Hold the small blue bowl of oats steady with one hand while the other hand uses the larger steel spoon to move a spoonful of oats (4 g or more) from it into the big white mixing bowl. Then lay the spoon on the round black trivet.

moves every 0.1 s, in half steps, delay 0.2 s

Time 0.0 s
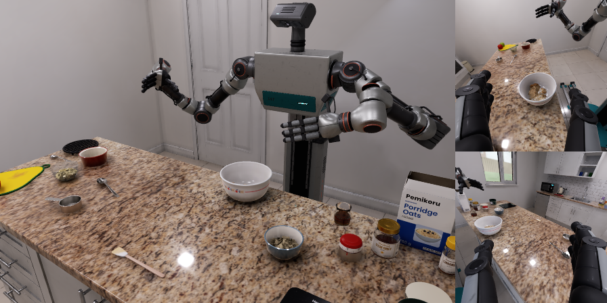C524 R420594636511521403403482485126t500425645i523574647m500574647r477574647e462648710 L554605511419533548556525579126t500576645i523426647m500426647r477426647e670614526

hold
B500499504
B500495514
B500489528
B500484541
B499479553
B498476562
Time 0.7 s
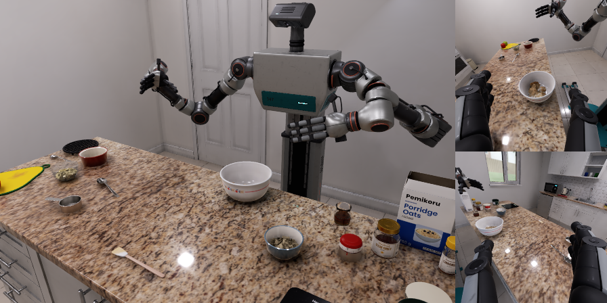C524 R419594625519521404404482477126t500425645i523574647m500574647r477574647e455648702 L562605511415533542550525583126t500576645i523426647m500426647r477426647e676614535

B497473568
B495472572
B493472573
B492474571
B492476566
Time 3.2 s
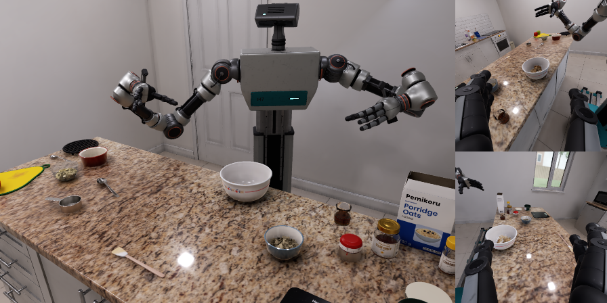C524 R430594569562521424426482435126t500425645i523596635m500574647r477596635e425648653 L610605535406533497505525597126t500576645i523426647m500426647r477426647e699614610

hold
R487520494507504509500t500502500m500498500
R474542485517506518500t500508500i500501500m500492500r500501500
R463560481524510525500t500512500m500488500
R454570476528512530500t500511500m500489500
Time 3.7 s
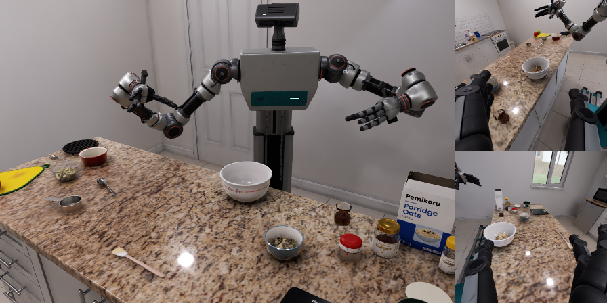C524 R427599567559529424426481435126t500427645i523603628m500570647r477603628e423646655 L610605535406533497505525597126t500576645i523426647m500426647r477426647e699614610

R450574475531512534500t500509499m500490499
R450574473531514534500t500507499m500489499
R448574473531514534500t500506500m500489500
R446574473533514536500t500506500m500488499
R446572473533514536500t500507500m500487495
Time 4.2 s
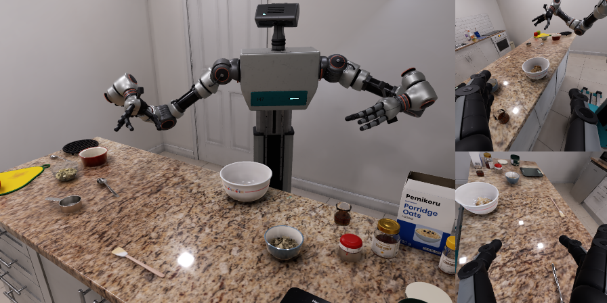C524 R414620560536564432425476438094t500441645i523603629m500552646r477603629e415635660 L610605535406533497505525597126t500576645i523426647m500426647r477426647e699614610

R448574475533512536500t500508500m500488490e470448488
R448576475533512534500t500509500m500487486
R450574473533512534500t500509498m500489489
R452574474531510532500t500509495m500489493
R452574476528510530500t500510492m500490498e486462458
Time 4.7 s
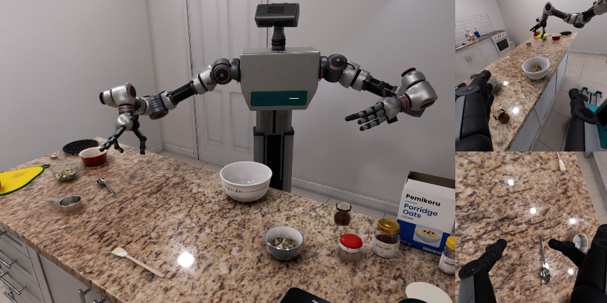C524 R398642553504589455427472437063t500451645i523603629m500531633r477603629e406620656 L610605535406533497505525597126t500576645i523426647m500426647r477426647e699614610

R457568480526510527500t500510489m500494499e495482452
R463560481521508523500t500512488m500496500e502496453
R474544485514506516500t500510491
R485528492510504511500t500508495
R494514497t500506498
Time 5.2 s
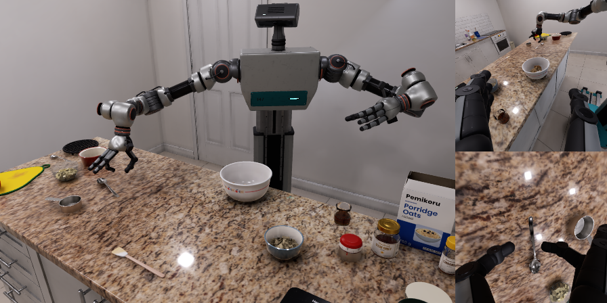C524 R387658549481595475429470436038t500467632i523603629m500523631r477603629e405615646 L610606535406533497505525597126t500576645i523426647m500426647r477426647e699614610

Rt500506500
Rt500505500m500498499
Rt500506499i500498502m500495498r500498502
R498500500502500500500t500499500i500499500m500499500r500499500
R494502497508500497500t500500501m500502501
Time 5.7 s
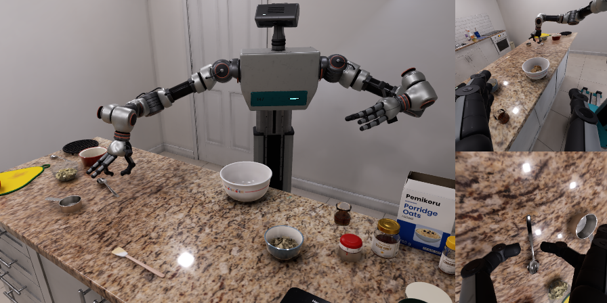C524 R386661548478595478430469436026t500476628i523603629m500520630r477603629e406616643 L610605535406533497505525597126t500576645i523426647m500426647r477426647e699614610

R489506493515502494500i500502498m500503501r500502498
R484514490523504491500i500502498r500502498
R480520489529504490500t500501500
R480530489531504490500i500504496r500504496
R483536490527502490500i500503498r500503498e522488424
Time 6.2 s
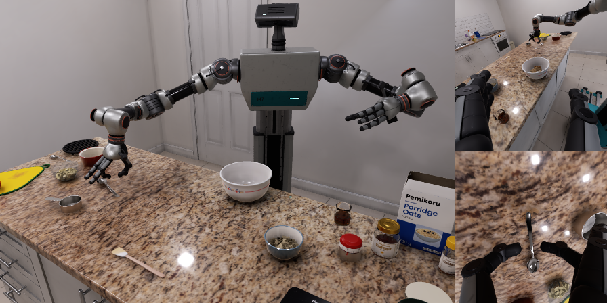C524 R382664547484599495427485434028t500476629i523599632m500522631r477599632e409616631 L610605535406533497505525597126t500576645i523426647m500426647r477426647e699614610

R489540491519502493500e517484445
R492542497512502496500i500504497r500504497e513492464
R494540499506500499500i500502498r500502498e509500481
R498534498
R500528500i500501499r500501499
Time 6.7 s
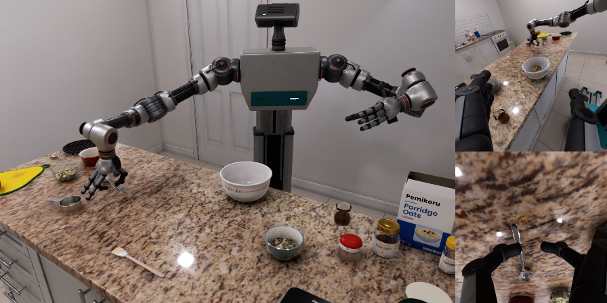C524 R379675545490599512425501434028t500477629i523602629m500522631r477602629e414614617 L610605535406533497505525597126t500576645i523426647m500426647r477426647e699614610

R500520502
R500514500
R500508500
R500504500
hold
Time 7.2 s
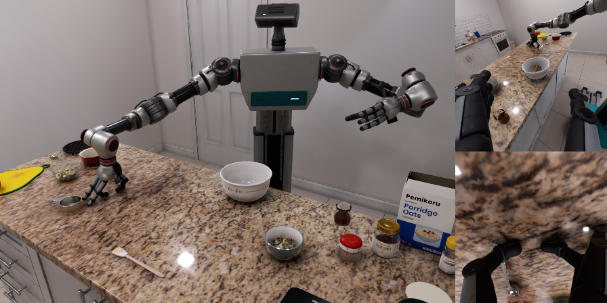C524 R380680545490599512425500434028t500477629i523602630m500522631r477601630e415616617 L610605535406533497505525597126t500576645i523426647m500426647r477426647e699615610

Ri500499501
hold
R500500500
R500488500
R501474504i500499500
R502460514i500501499
R508454525500498500500i500502498
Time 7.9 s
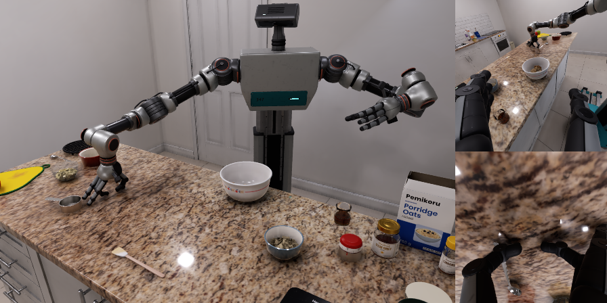C524 R379677546490599512425500434028t500477629i523601631m500522631r477601630e414615617 L610605535406533497505525597126t500576645i523426647m500426647r477426647e699615610

R510466543
R514488559500496500500
R513514553502496498500i500503497
R509530537502498498500e493508539
R505536520
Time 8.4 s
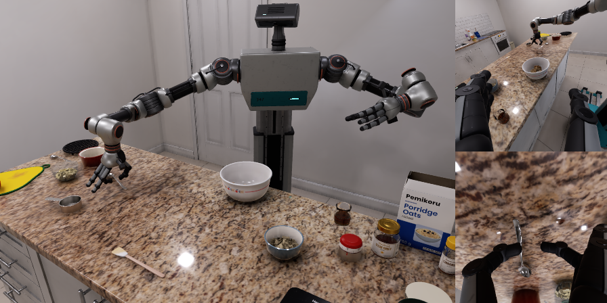C524 R382671557489599511427499432028t500477629i523600631m500522631r477602630e407612632 L610605535406533497505525597126t500576645i523426647m500426647r477426647e699615610

R503534508
R502526502i500504497
R500518500
R498512500i500502498
R500508500
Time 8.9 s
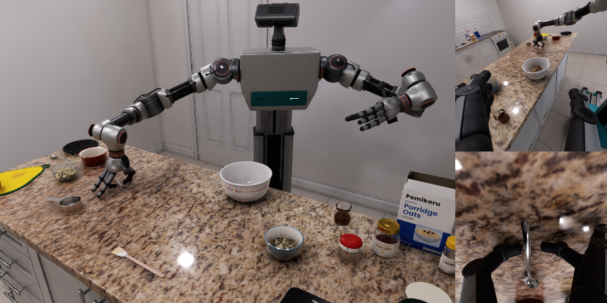C524 R383679560489599512427500431028t500477629i523602630m500522631r477602630e407615634 L610605535406533497505525597126t500576645i523426647m500426647r477426647e699614610

hold
hold
Rt500505500m500495500r500501499
hold
hold
Rt500503500m500495500
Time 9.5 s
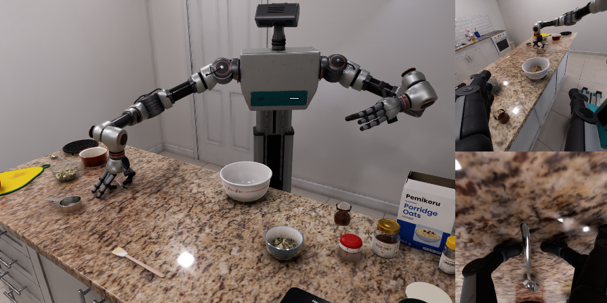C524 R383680560489599511427500431024t500479629i523603628m500520630r477601630e408615634 L610605535406533497505525597126t500576645i523426647m500426647r477426647e699614610

Rm500495500
Rt500503500m500495500
Rt500503500m500495500
Rt500504500m500495500
Rt500504500m500495500
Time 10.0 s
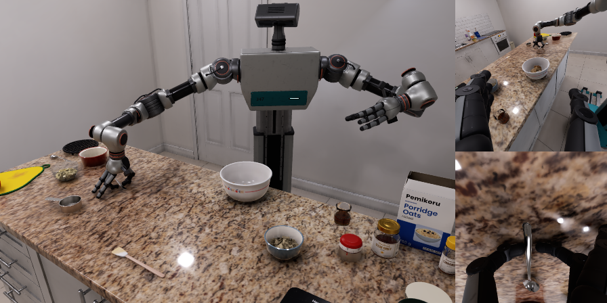C524 R383680560489599511427500432013t500482629i523603628m500514630r477601631e408615634 L610605535406533497505525597126t500576645i523426647m500426647r477426647e699614610

Rt500504500m500495500
Rt500500499i500499501m500498499
Rt500501498i500496504m500495497r500499500
R498500500i500494505r500498502
R500492500500498500500t500504498m500495497r500497502
R500482500t500503499m500496498r500499501
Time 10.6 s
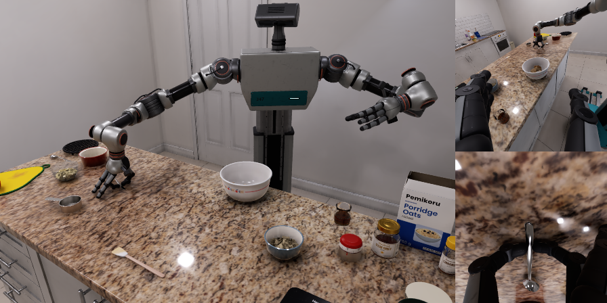C524 R383680560489599511427500431006t500485628i523603629m500509630r477599632e408615634 L610605535406533497505525597126t500576645i523426647m500426647r477426647e699614610

R500470500i500494505
R500454500i500494505r500501499
R500438500i500494504r500499500
R504426499m500497499r500498501
R508422499i500497502r500495504
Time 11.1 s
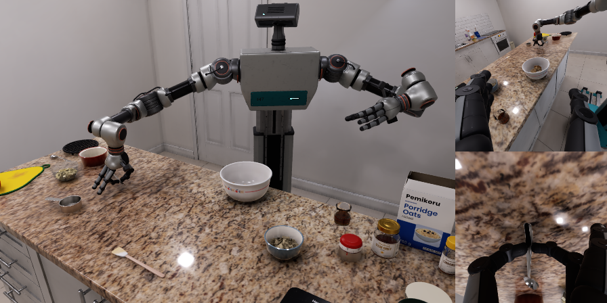C524 R383671560489599511428500431004t500485629i523594636m500508630r477596635e406611635 L610605535406533497505525597126t500576645i523426647m500426647r477426647e699614610

R514422498i500495503r500493504
R518422498i500495503r500495504e492466497
R524422497i500497502r500499501e491460495
R530422498r500499500e493460493
R534424497i500502499r500504497e495462493
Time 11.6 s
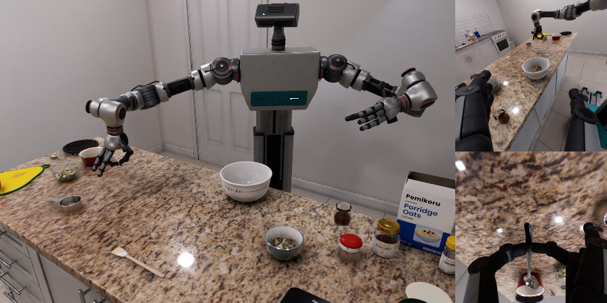C524 R386650559489599511428499431005t500485629i523587640m500508630r477590639e403601635 L610605535406533497505525597126t500576645i523426647m500426647r477426647e699615610

R538426495i500502498e497464490
R544428494i500502498r500501499e500470484
R548428493i500502499r500499500e500468486
R553432493e500458484
R558432494e500446482
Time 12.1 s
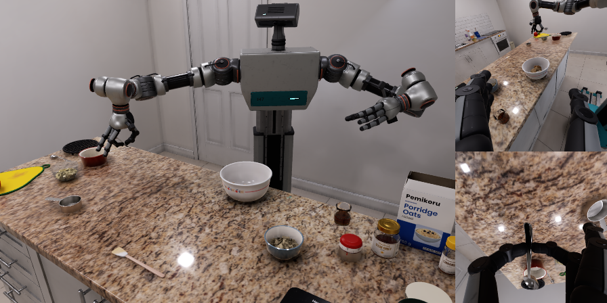C524 R397629558489599511428499431005t500485629i523589639m500508630r477592638e402592632 L610605535406533497505525597126t500576645i523426647m500426647r477426647e699614610

R552442495e502448486 Le500500500
R538458497e503460490 Le500500500
R522476497i500500499r500499501e503476494
R508490497i500499500r500497502e502490498
Ri500497501m500497499r500496503
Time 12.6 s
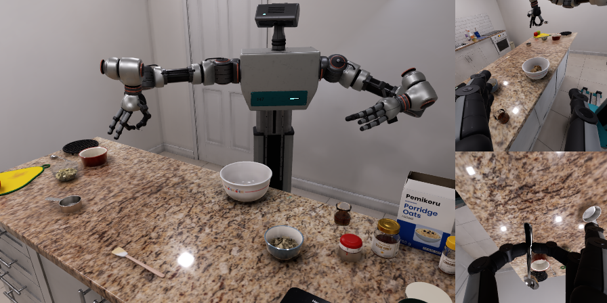C524 R410614557489599511428499431005t500485629i523590639m500508630r477591638e403580629 L610605535406533497505525597126t500576645i523426647m500426647r477426647e699614610

Ri500496502r500495503
Ri500496502
B502503498
B507511492
B514522483
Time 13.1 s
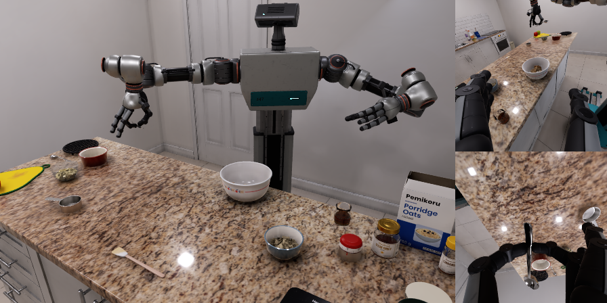C524 R410614557489599511428500431005t500485629i523586641m500508630r477586641e403580629 L610605535406533497505525597126t500576645i523426647m500426647r477426647e700614610

B521534475
B526543470
B529549466
B529552463
B526553463
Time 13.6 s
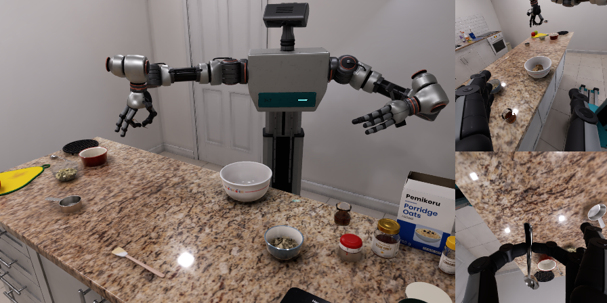C524 R416614559490599512423500436005t500485629i523585641m500508630r477586641e414580631 L613605523406533503512525596126t500576645i523426647m500426647r477426647e708614591

B523550466
Ri500499501r500499501 B519542471
B514533477
R496502503 B508522485
B503509493
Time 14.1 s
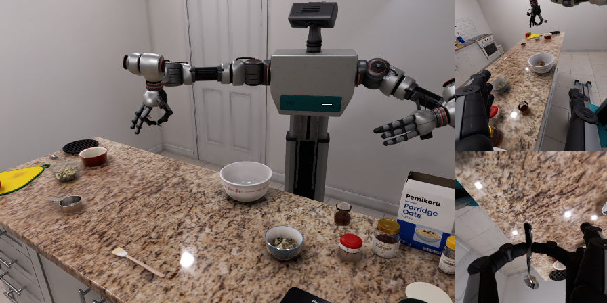C524 R430613562491599513415500447005t500485629i523585641m500508630r477586641e436580634 L620606500407533516525525594126t500576645i523426647m500426647r477426647e723614556

hold
hold
hold
hold
hold
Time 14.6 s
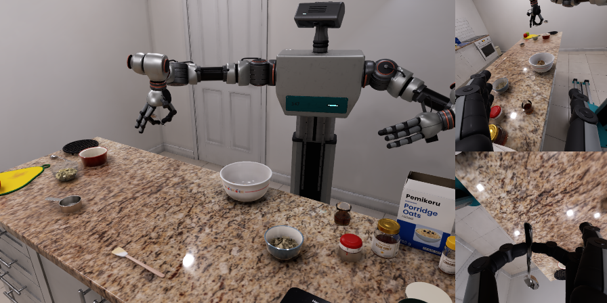C524 R431614564492599513414500449005t500485629i523584642m500508630r477585642e441580635 L620605497407533519527525593126t500576645i523426647m500426647r477426647e725614549

hold
hold
hold
R510504484497508496500 L490506497502494498500
R522506467495518493500 L479516491502488498500
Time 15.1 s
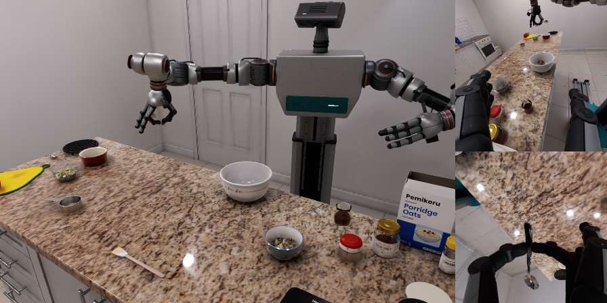C524 R432614564492599513414500449005t500485629i523584642m500508630r477585642e441580635 L621605497407533519527525593126t500576645i523426647m500426647r477426647e725614549

R532508451493526491500 L470524488504484497500
R536510440489530491500 L464528487505480495500
R540510438486532490500t500504498 L460528487505478495500
R540508440486532490500 L460526489504478497500
R540508442486532490500i500501500r500500499 L462526491504478497500
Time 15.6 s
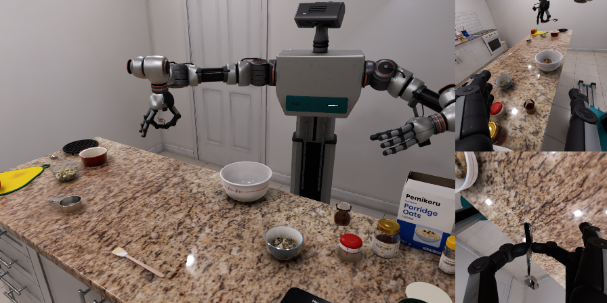C524 R439616552501600507405503468005t500485629i523584642m500508630r477585642e442582626 L613611493407535507515521597126t500576645i523426647m500426647r477426647e724616549

R542504440485532492500i500502499r500501499 L462528491504478497500
R542502438485532494500r500502499 L462528491504476497500
R542500438485532494500r500501499 L462528491504476497500
R540498440483532494500i500499500r500499500 L460528491504478499500
R542494440483532494500 L460530491504478499500
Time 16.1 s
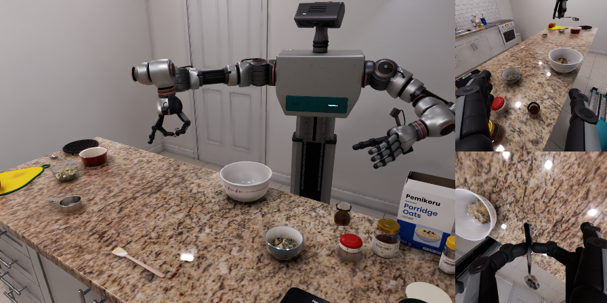C524 R450617537509599494400509495004t500486629i523586641m500508630r477586641e443584619 L604618491408538491497517599126t500576645i523426647m500426647r477426647e722619548

R544492437481532497500 L460530491504478499500
R544492437482532499500t500503498 L460528489502478500500
R544490437484532500500i500500501r500500501 L460530489502476500500
R544490437482532500500 L460532489502476502500
R546490437482532502500 L460534491504476501500
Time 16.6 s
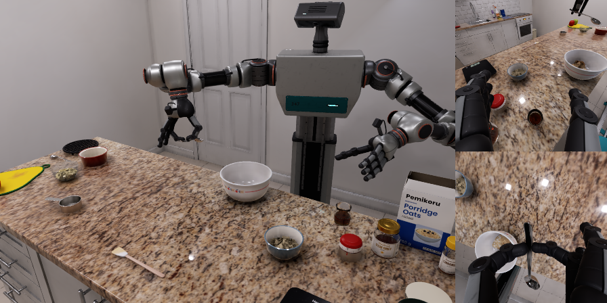C524 R463615517507596474405514527004t500486629i523585641m500508630r477585641e447585609 L592627487412539472475513596126t500576645i523426647m500426647r477426647e710632547

R546488437482532502500i500498501r500499501 L460532489502478502500
R546488435482532504500i500500499 L460532487502478502500
R545490433483532506500r500500499e523486450 L458534490502476502500
R547494433483532506500i500500499r500501499 L458536490502476502500
R547494435485532508500i500501500 L458536488503478504500
